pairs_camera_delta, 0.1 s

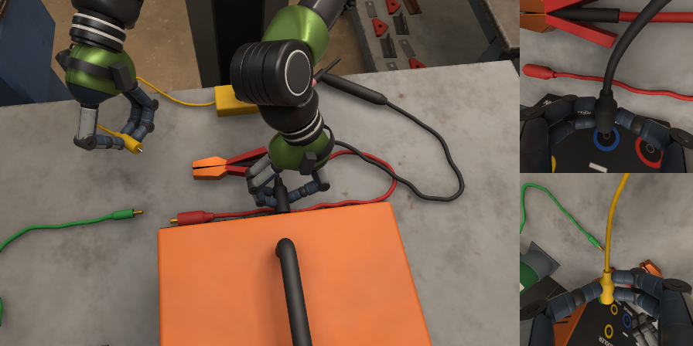R -196 -42 532, 4 74 67, 49 -60 63, 9, tips 0 -12 128, 12 13 131, -12 14 131. L 33 46 589, -22 71 67, 96 5 27, 18, tips 0 17 129, 12 -19 130, -12 -18 130. Base. Camera 617, 3 -39 -92

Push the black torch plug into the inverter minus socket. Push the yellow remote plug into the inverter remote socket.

R: position x=+0 y=+0 z=+0 grip=-9 thumb thumb_x=+0 thumb_y=+14 thumb_z=-8 index index_x=+0 index_y=-17 index_z=-12 middle middle_x=+0 middle_y=-17 middle_z=-11 | L: position x=+3 y=+17 z=-5 rotation rx=-0.2 ry=-0.4 rz=-0.7 grip=-15 thumb thumb_x=+0 thumb_y=-18 thumb_z=-10 index index_x=+0 index_y=+16 index_z=-9 middle middle_x=+0 middle_y=+16 middle_z=-9
